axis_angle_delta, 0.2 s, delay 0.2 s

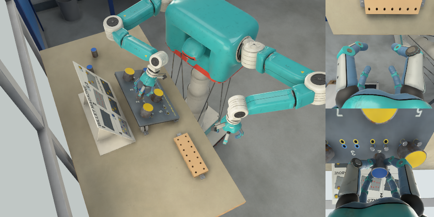R 423 -56 174, 45 -14 -88, 82 46 34, 29, tips 0 -21 122, 20 0 122, 0 22 123, -22 0 122. L 324 402 215, 0 1 -100, 43 -90 0, 70, tips 0 42 123, 42 0 123, 0 -42 123, -42 0 123. Base. Camera 926 605 1303, -38 -38 -84, -71 70 0

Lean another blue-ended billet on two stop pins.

right position: 0.4 -0.2 -1.6; gripper: 1.4; thumb: 0.0 2.8 -1.7; index: -3.4 0.0 -2.4; middle: -0.1 -3.8 -2.8; ring: 3.6 0.0 -2.7
left position: 0.0 0.0 0.0; gripper: 7.0; thumb: 0.0 0.0 0.0; index: 0.0 0.0 0.0; middle: 0.0 0.0 0.0; ring: 0.0 0.0 0.0
base: 0.0 0.0 0.0
